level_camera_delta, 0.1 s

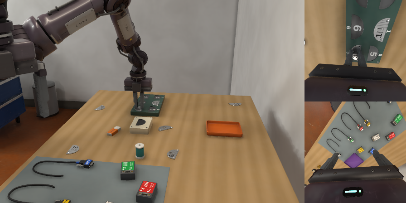R -238 189 416, 0 100 0, 75 0 66, 110. L -64 459 1131, 0 100 0, 99 0 -17, 14. Base. Camera 487, -1 36 93, 100 2 0

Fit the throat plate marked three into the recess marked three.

R500500500 L500497499500500500501 B500500500
